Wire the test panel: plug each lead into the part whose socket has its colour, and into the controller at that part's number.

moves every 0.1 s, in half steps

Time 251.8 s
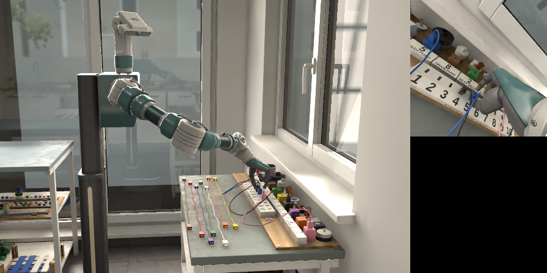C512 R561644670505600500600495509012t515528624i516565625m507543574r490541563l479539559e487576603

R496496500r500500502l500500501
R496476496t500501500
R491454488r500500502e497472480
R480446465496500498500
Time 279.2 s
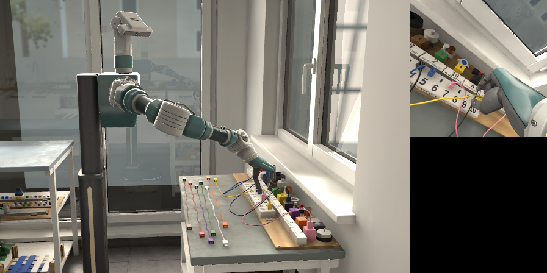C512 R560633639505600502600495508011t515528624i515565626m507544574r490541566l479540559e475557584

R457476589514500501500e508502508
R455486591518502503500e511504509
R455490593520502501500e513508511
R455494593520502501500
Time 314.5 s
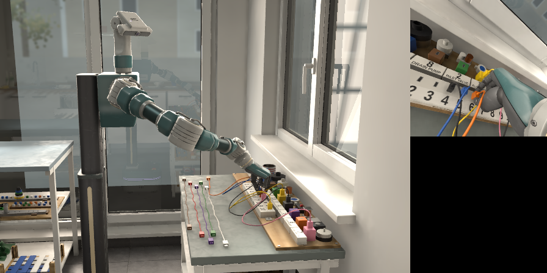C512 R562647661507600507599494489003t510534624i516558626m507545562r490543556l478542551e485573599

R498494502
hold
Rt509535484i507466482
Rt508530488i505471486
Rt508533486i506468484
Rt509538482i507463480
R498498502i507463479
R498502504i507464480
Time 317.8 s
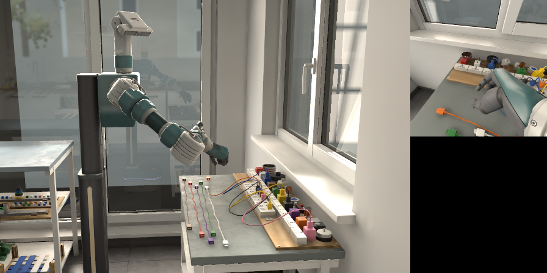C512 R519634724502582557600497500011t515528624i515565625m506543574r490540566l478539559e486591615

R446544575520494499500e474562543
R455562561514496499500e470558538
R468576542508498500500e468552532
R481570523e471538520
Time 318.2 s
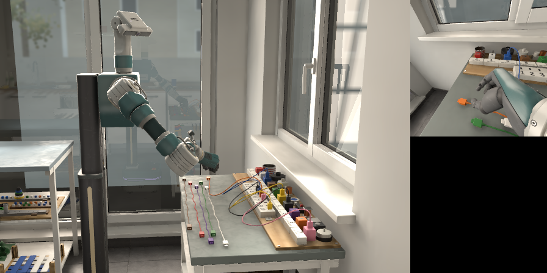C512 R510646737500576565600497503011t515528624i515565625m506543574r490540566l478539559e480603623

R493554510502500500500e480524509
R498530502e490510503
R498512500
hold
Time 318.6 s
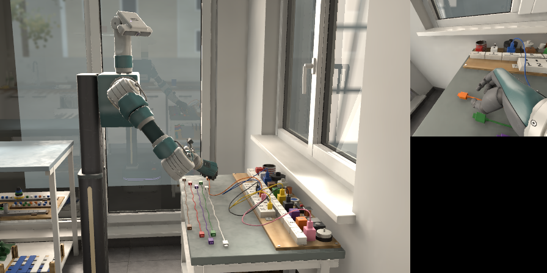C512 R509654738500575566600497503011t515528624i515565625m506543574r490540566l478539559e477606625

hold
R499500520
R498504538500498500500
R496516544
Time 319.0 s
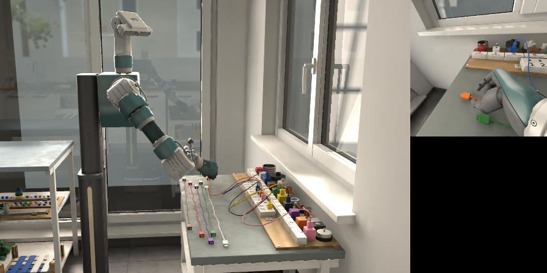C512 R509655741500575566600497504011t515528624i515565625m506543574r490540566l478539559e477607628

R496526538500498500500
R497530524e499508524
R499526510
R498514502
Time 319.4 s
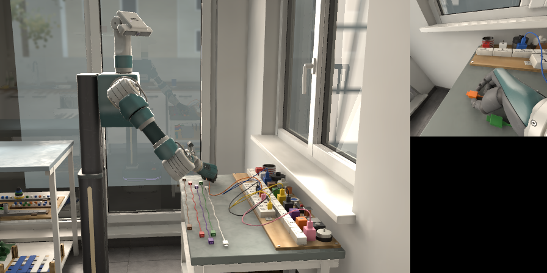C512 R508660747499575566600497505011t516529624i515565625m506543574r490540566l478539559e477610634

R496506500
hold
Rt497501500i500498500
Rt497503500i500496500
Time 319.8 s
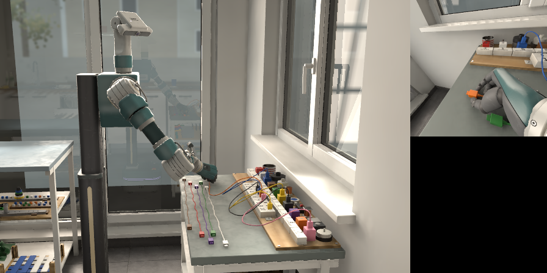C512 R508660747499575566600497505009t517530624i515565625m506543574r490540566l478539559e476610634

Rt498503500i500495500
Rt497503500i500495500
Rt498504500i501495500
Rt498502499i501497499
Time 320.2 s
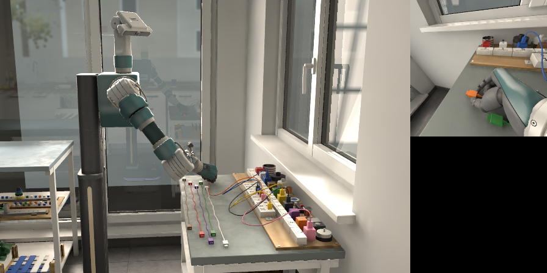C512 R508660747499575566600498505006t517531625i516561626m506543574r490540566l478539559e477610634

Rt498507497i501493497m500500498r500500498l501501499
Rt499512496i502489496m500500497r500500497l501500497
R498504500t499513496m500500497l501500497
Rm500500497r500500497l501500497
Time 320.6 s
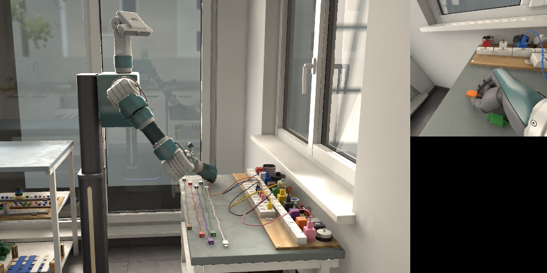C512 R508661747499575566600498505004t518532624i516559625m506544572r490540563l479539557e476610634

Ri501489496m500500497r500500497
Rm500500497l500500498
Rt498511497m500500497r500500497l500500498
R500498500t499513496i502488496m500500497l500500498
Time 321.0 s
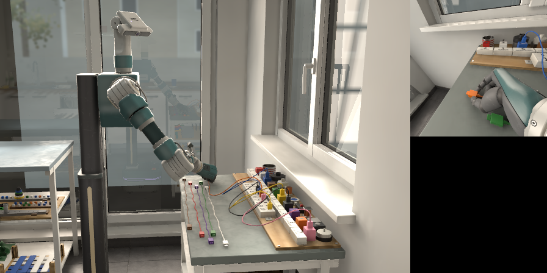C512 R508661747499575566600498505004t518532624i516559625m506544567r490540560l479539554e476610634

R500478498t499514496i502487496m500500497r500501497l500501498
R500452494t499512496i502489496m500500497l500501498
R499428480t500507498i501493498m500500497r500501498e522470471
R500416464t500505499i501495498m500501498r500501499l500501499e528458456
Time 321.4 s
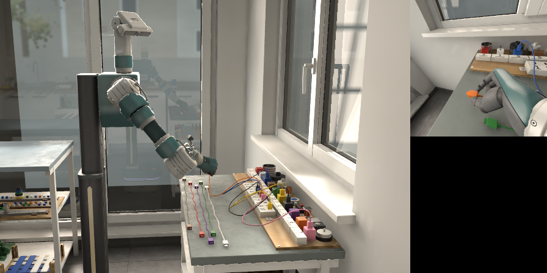C512 R509649744499575566600497504005t516532624i516560625m506544564r490541557l478540552e479607631

R503420444494498498500t500506499i500494498r500502499
R506432426488498499500t501508498i501492498l500501500
R509446413484500499500t501510497i501491497l500501500e514442429
R511456409482500499500t501511496i502489496e510438427
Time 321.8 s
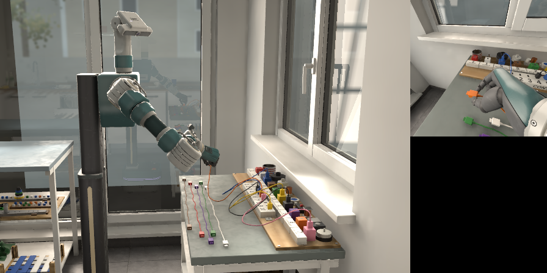C512 R511635727500580560600497505005t517533624i516560625m507545563r490543556l478542551e483596617

R511466405478500499500t501513496i502487495e502436428
R513472403476500497500t501514495i502486495e494436430
R515478403476500497500t501514496e488436433
R517482403476500497500
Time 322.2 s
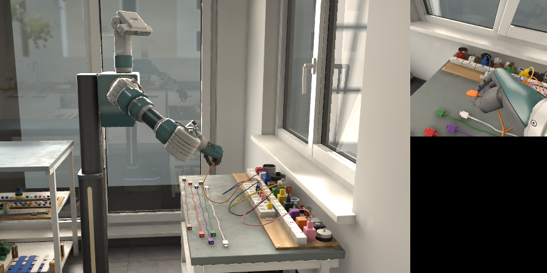C512 R514630705501589545600496505004t517533624i516560625m507545563r490543556l478542551e482582602

R519484403474500499500t501509497i501491497r500500499
R521486405472498500500t501505499i501495499
R523488405472498498500r499500500
R525490404472500498500m500500501e471448456
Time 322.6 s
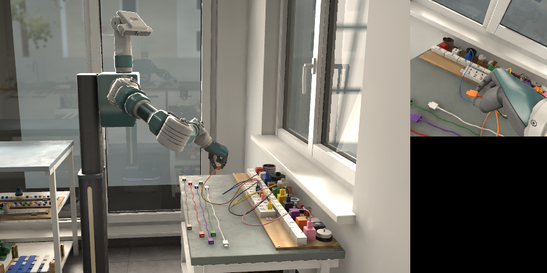C512 R519627683502596527600496507005t517532624i516560625m507545563r490543556l478542551e477571590

R527492404472500498500r500500501e470450458
R529494406472500498500e468458464
R531496406472500498500e466466468
R533496408472500498500e468470472
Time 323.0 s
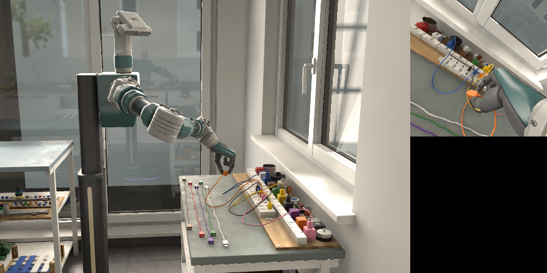C512 R526626662504600507600496508005t517532624i516560625m507545564r490543557l478542551e470562582

R535496408472500498500e473474479
R539496410472500498500
R541498412472500498500
R545500411472500496500t500506498i500493498l501499501
